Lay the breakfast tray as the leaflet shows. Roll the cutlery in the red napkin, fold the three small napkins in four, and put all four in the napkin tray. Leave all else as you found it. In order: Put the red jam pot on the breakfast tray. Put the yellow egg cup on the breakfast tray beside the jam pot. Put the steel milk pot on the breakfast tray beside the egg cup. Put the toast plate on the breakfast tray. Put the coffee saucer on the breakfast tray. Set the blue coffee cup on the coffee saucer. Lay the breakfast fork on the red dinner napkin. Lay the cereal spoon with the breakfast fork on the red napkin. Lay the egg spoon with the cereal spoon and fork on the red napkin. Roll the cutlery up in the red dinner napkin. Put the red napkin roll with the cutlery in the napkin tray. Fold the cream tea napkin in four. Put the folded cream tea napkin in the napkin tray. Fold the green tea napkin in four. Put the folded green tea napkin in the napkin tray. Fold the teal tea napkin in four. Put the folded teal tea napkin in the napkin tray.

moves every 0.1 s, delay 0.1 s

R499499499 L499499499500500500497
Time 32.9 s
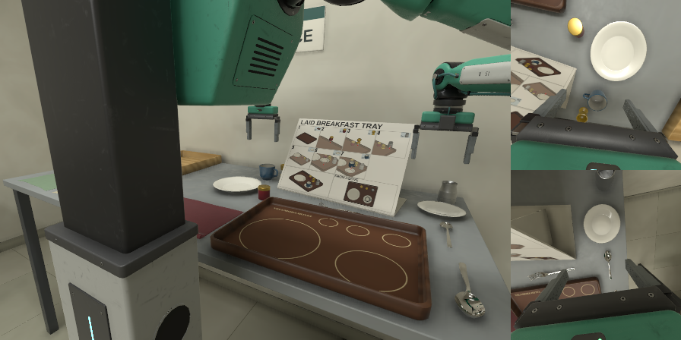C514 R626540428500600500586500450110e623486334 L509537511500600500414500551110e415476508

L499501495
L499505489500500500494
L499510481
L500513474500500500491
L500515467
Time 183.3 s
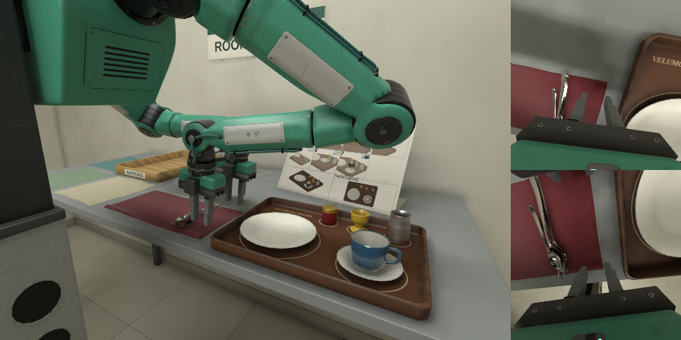C514 R465575405492600504586509449033e555505371 L485575438492600505585509449033e411516485

R500515500 L504515499
R500513500 L503513499
R499510500 L501510499
R499508500500501500500 L499508500
R499507499 L499507500
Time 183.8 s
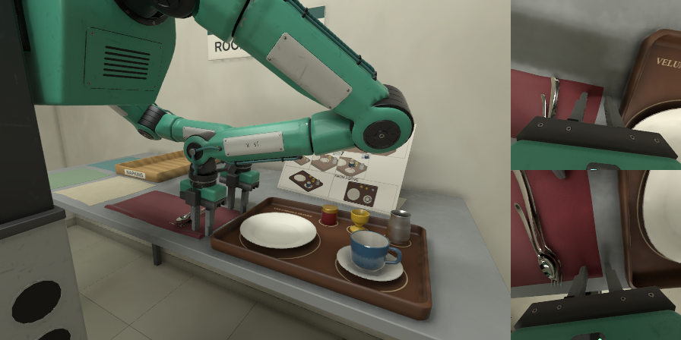C514 R465581405492600504585509449033e554507371 L487581438492600505585509449033e412518483

R499506499 L499506499
R499504500 L499503499
hold
hold
R498503500501500501495 L498502500500500500495
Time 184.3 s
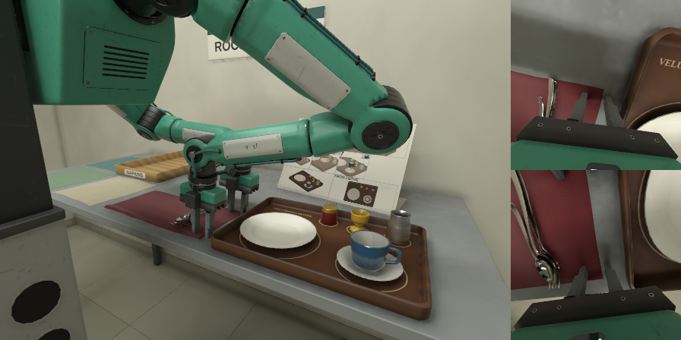C514 R465582405493600504585508448033e554508371 L487583438493600505586509449032e412518483

R497503501501500501489 L497502500500500500490
L496501501
R494502503500500501494 L496501501500500500494
R493502503 L495501502
R493502503501500501492 L495501502500500501493
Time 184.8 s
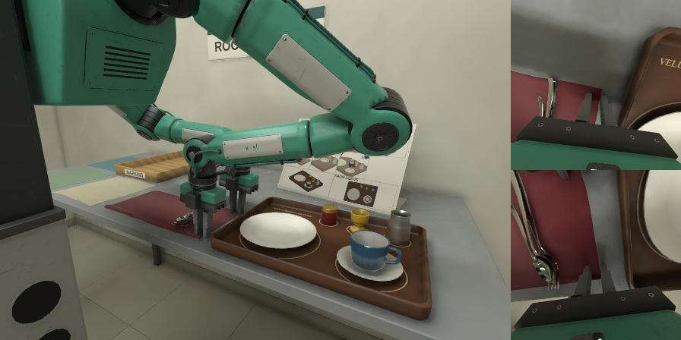C514 R465582405493600504585508448011e553508371 L486583438493600505586508449010e411519483

R494502502 L495500502
R495501502501499501497 L496500502500500500497
L496500502
R497501501500500500495 L496501502
R497501501 L496501502
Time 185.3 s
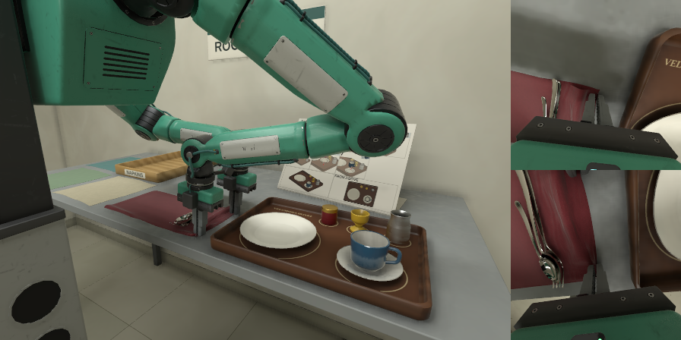C514 R463582406493600505585509449002e553509372 L485583439493600504586508449005e409519484

R497501501
hold
hold
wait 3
R497495501499500498500 L496494502499500498500
R495489502497500496500 L494487503498500496500
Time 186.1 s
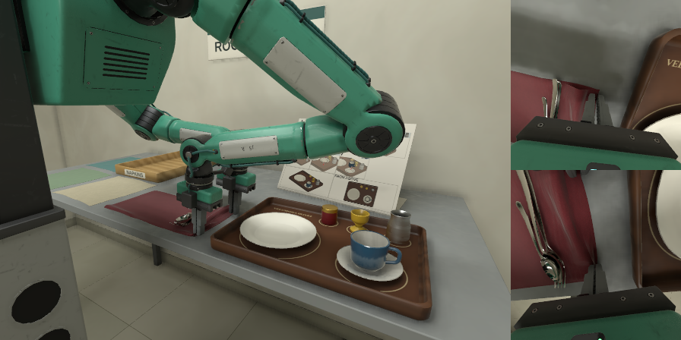C514 R463582407493600505585509449002e552510374 L485583439493600504585508449005e408519485

R492485503496500494500 L493483504497500495495
R492485503496500494500 L492484504497500495500
R492487503497500494500 L492486503497500494500
R493489503497500494500 L493488503497500494500
R493491503497500494500 L492490503496500494500
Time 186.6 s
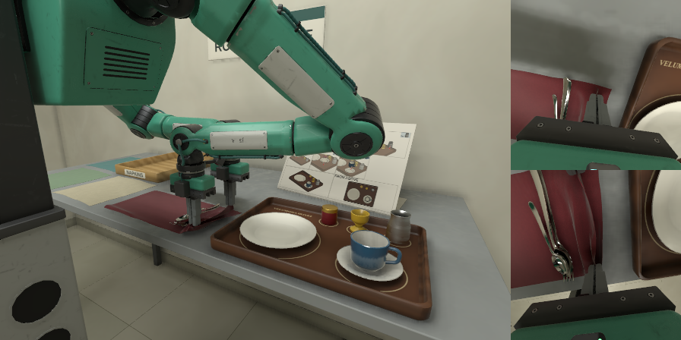C514 R459576408502600498586497448002e546514385 L481575441502600499586497449001e400518491

R493492504496500494500 L492491504496500494500
R492493504496500494500e486504524 L491492504497500494500
R492493504497500494500e486501527 L492491504497500494500
R492494503497500494500e486499528 L491492504496500494500
R492494503496500494500e485499528 L491494504496500494500
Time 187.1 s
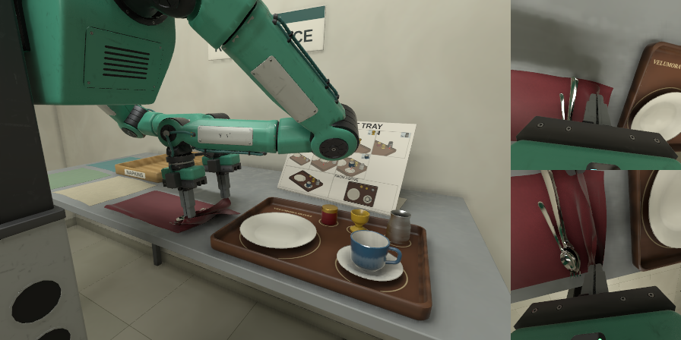C514 R456572410513599492585485449002e539515397 L478571443513599492585485449001e390518496

R492495504496500494500e484498527 L491495504497500494500
R492496504496500494500e484498526 L491495504497500494500
R491496504497500494500e483497526 L491496504496500494500
R490497504497500494500e482498525 L491497504496500494500
R491498504497500494500e482497524 L491498504497500494500
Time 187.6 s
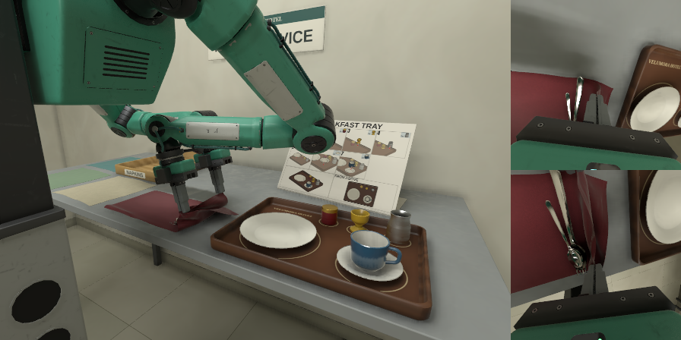C514 R452570413523596486583473450002e531515411 L473569446523596486583473451001e378518499

R491498504496500494500e483496522 L491498504497500494500
R492498504497500495500e484495520 L492498504497500495500
R493498503498500496500e487495517 L493498503498500496500
Re493496510 L496499501499500497500
hold
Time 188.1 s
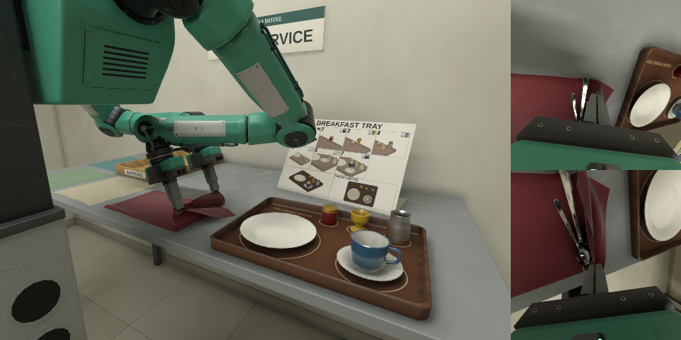C514 R448569415532593481580463452002e524513421 L469568449532593481580463452001e368518500

R500500499500500500500
hold
hold
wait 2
R500500498 L500500498
hold
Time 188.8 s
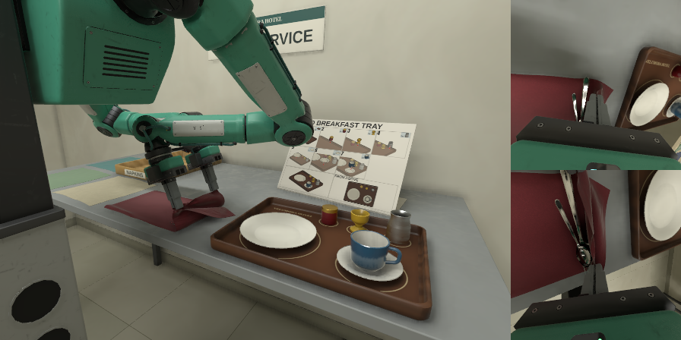C514 R448569415532593481580463452002e524513421 L469568449532593481579462452001e368518500

hold
hold
R498500501499500497500e495498507 L497501501499500498500
R495502502497500495500e488496514 L494503503497500496500
R492503504497500494500e484495517 L491505504497500495500
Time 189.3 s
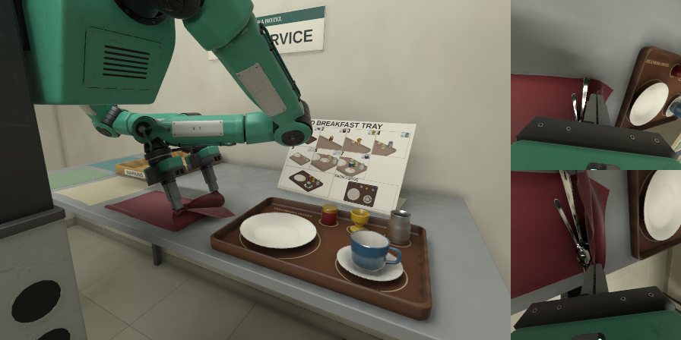C514 R447570416536591479578458453002e521512423 L468569449535591479578459453001e365518500

R492503504497500495500e484494517 L490505505497500494500
R493503503497500495500e484495516 L491505504496500494500
R493503503496501494500e483495515 L492505504496500494500
R493503503497501494500e482495515 L493505503497500494500
R493504503497500494500e482494514 L492506503497500494500
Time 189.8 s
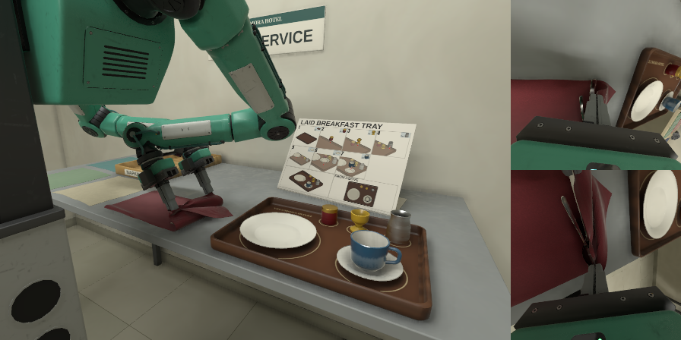C514 R444572418544586473573449455002e512510432 L464572452544586474574449456001e353518499

R493505503497500495500e482495513 L492507503497500494500
R493506503497500495500e482495512 L492508504497500494500
R493508503497500495500e480493514 L493510503497500494500
R493509503497500495500e478490516 L494510503497500494500
R495508503497500495500e480491513 L494510502497500495500
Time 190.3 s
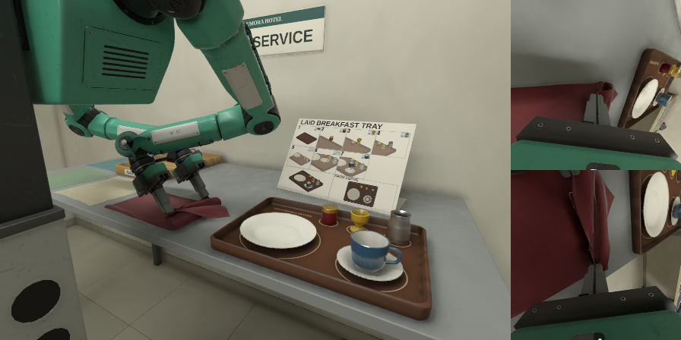C514 R440576420553579468567438459002e501507439 L460577454553578468567438459001e344517498

R496507502498500496500e485494509 L496508502498500496500
R498504500499500498500e492497505 L498504501
hold
hold
hold
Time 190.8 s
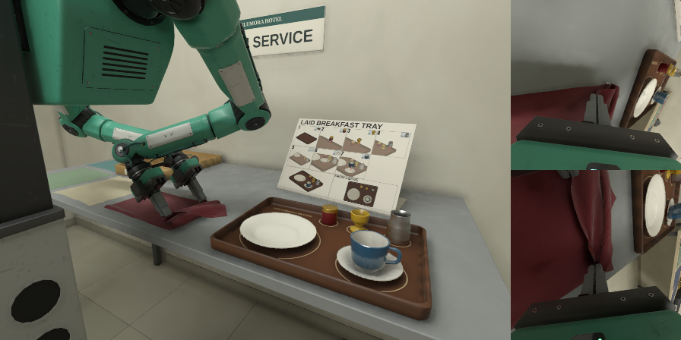C514 R439578421555577467566436460002e497505442 L459579455555577467565436460001e341517497

hold
hold
L501499498
hold
hold
hold
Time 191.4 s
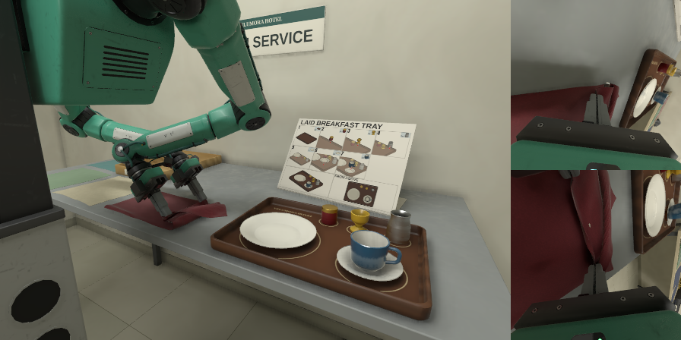C514 R439578421555577467566436460002e497505442 L459579455555577467565436460001e341517497

L500500498500500500515
hold
hold
hold
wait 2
L496493501
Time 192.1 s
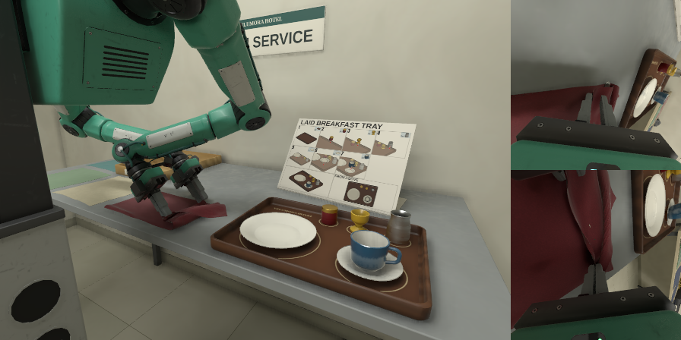C514 R439578421555577467566436460002e497505442 L459579454555577467565436460016e341517497

L492486504
L490481505501500502500
L492478504502500504504
L498476500505500509500
L504476496507500512506
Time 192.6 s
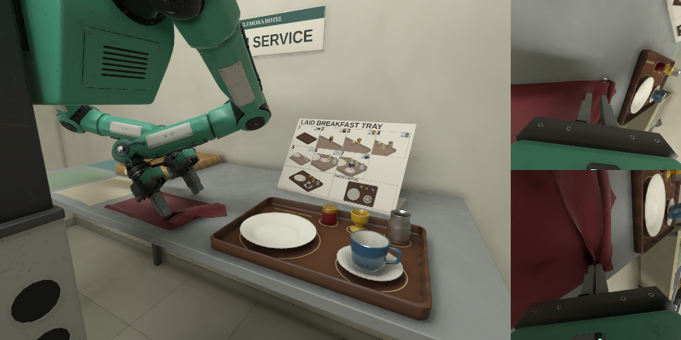C514 R439578421555577467566436460002e497505442 L455570457550581470569441458020e339513500

L508481495506500511500
L505491497503500506500
hold
R499499499
hold
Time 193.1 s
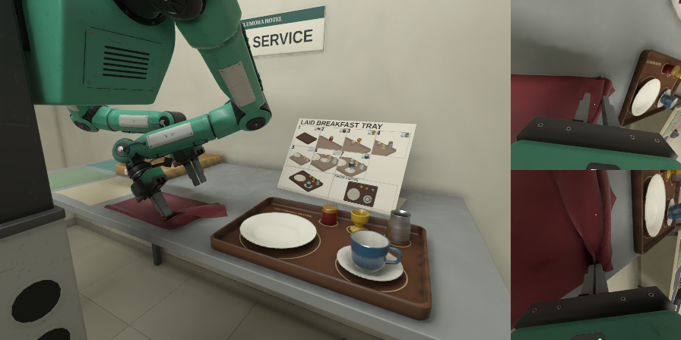C514 R439578421555577467566436460002e497505442 L457565456542587475575451455022e347513502

hold
hold
R501500499501500502500
R500500499503500505500
R500500499505500508500
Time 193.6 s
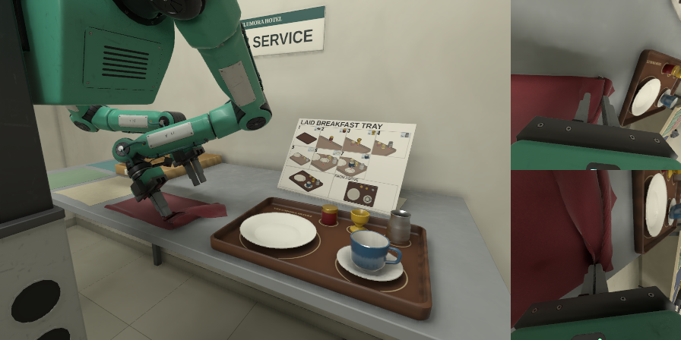C514 R439578421552579468568439459002e498505442 L457565456542587475575451455022e347513502

R501500499506500510500
R501500499507500512500
R501500499508500514500
R500499499509500514500
R500499499509500514500
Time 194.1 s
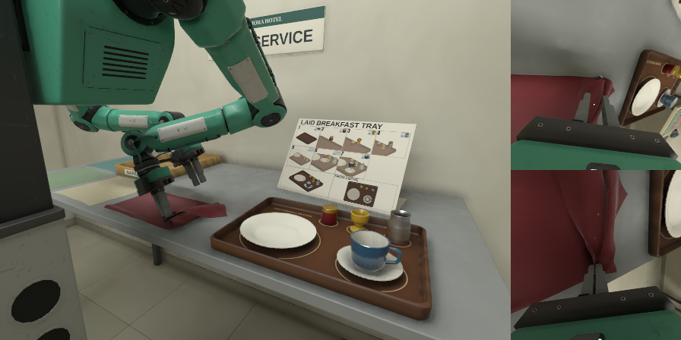C514 R439578421533592480579461452002e510502439 L457565456542587475575451455022e347513502

R500500498508500514500
R501500498508500514500
R501500499508500513500
R500499499507500512500
R500499499506500510500
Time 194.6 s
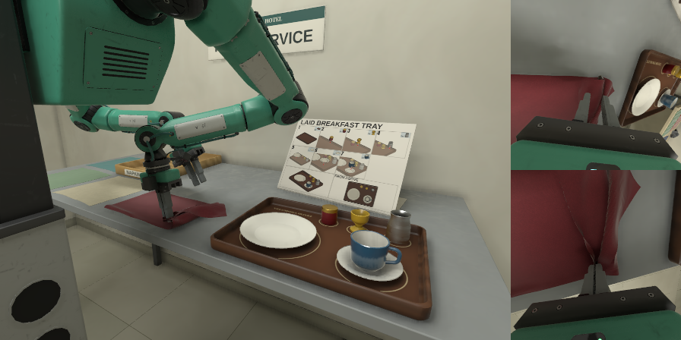C514 R439578421510599494585488449002e523500432 L457565456542587475575451455022e347513502

R500500499505500508500
R500500499503500506500
R500500499502500505500
hold
R500499499501500501500
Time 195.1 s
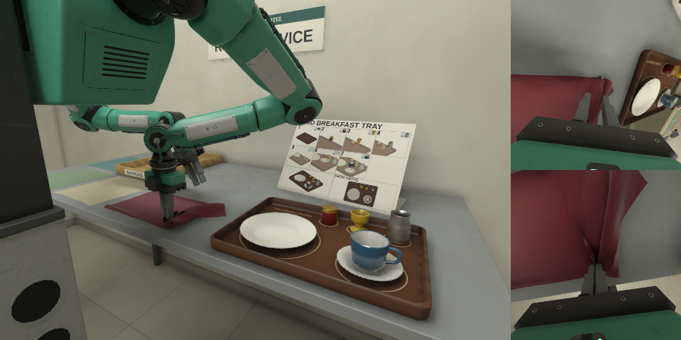C514 R439578421500600499586500448002e529500428 L457565456542587475575451455022e347513502

hold
hold
hold
Re502503496
Re505513485
Re507525473
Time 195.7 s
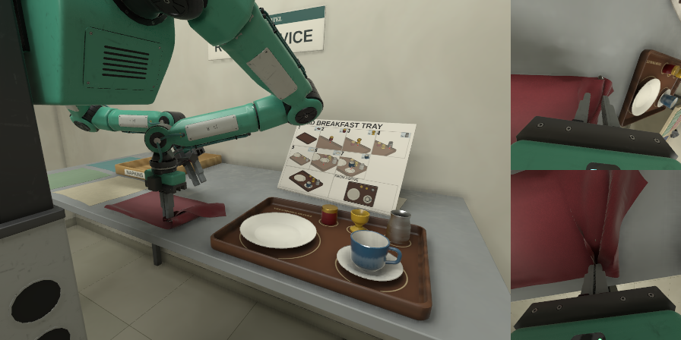C514 R439577421500600500586500448002e530502425 L457565456542587475575451455022e347513502

R500500498e507530466
Re504530465
Re502528465
Re500528465
R500500499e498526466
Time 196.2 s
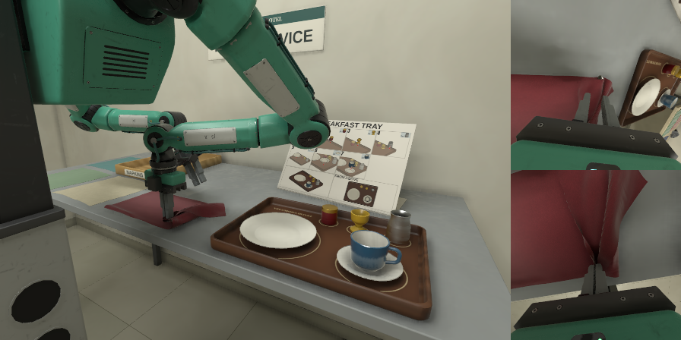C514 R439577421500600500585500448002e531517407 L457565456542587475575451455022e347513502

Re497518476
R500500499
hold
hold
hold
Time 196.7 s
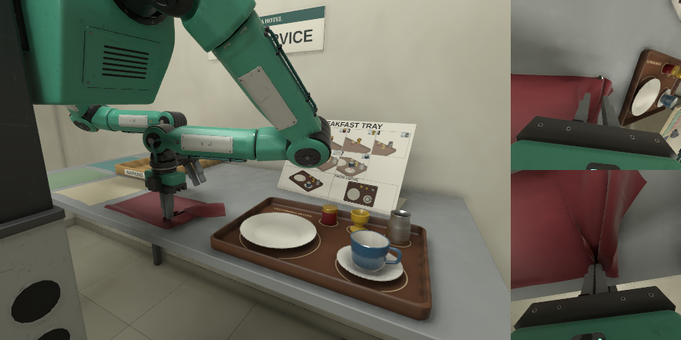C514 R439578421500600500585500448002e530522401 L457565456542587475575451455022e347513502

hold
hold
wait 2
L503499496502500503500
L507499492504500506505
L513499489506500509500e537503504
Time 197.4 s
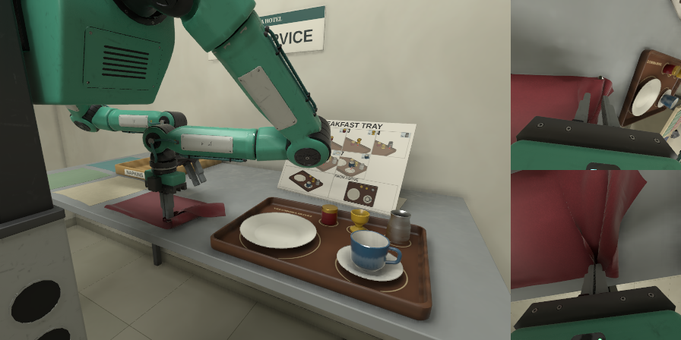C514 R439578421500600500585500448002e530522401 L458565455540589476576454454022e351514503

L516499487507500511509
L519500483508500514500
L522503481509500515500
L523507480509500515500
L523510481508500514504
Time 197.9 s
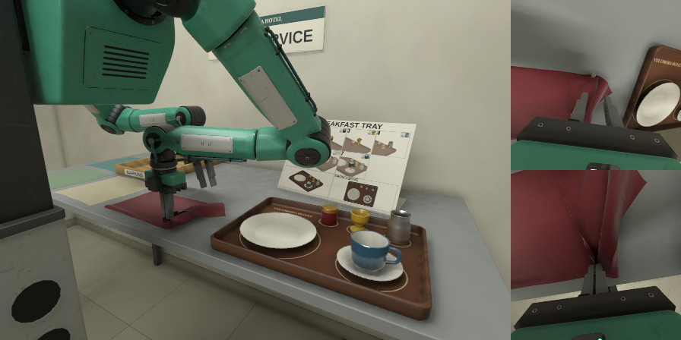C514 R439578421500600500585500448002e530522401 L467566447519598489584478450031e381516500

L519509483507500511500
L516507486505500509500
L512506489504500507500
L508504493503500504500
L503502496502500502500
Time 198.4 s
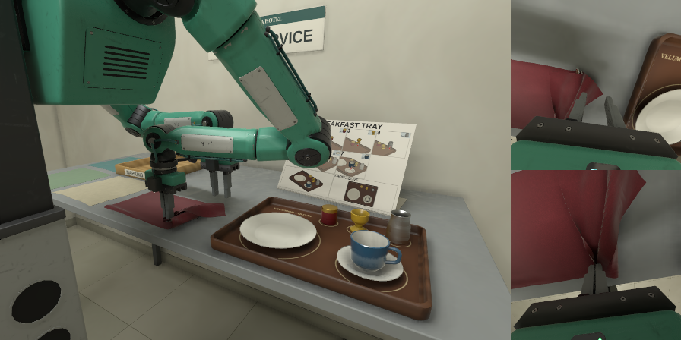C514 R439578421500600500585500448002e530522401 L476570440501600500586499449035e400517492

hold
hold
hold
hold
hold
